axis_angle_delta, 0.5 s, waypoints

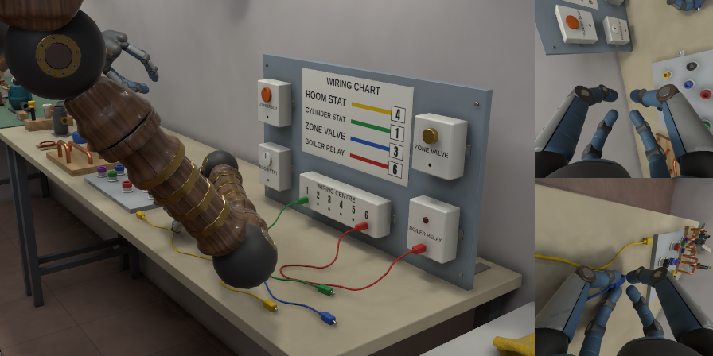R 529 321 27, 0 76 -65, 71 46 53, 21, tips 0 -22 178, 20 0 177, 0 19 177, -20 2 178. L 564 553 349, 72 -23 -65, -65 -53 -54, 38, tips 0 29 179, 29 0 179, 0 -28 179, -29 0 179. Base. Camera -176 -1100 632, 54 78 -30, 82 -57 -1

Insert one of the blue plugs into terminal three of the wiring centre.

right position: 0.0 0.0 3.2; rotation: -0.59 -0.54 -0.60 0.9; gripper: 1.7; thumb: 0.0 0.3 0.0; index: -0.2 0.0 0.0; middle: 0.0 -0.2 0.0; ring: 0.5 -0.2 -0.1
left position: 0.0 0.0 0.0; gripper: 3.8; thumb: 0.0 0.0 -0.1; index: -0.1 0.1 0.0; middle: 0.0 0.0 0.0; ring: 0.0 0.0 0.0
base: -0.1 0.0 0.0
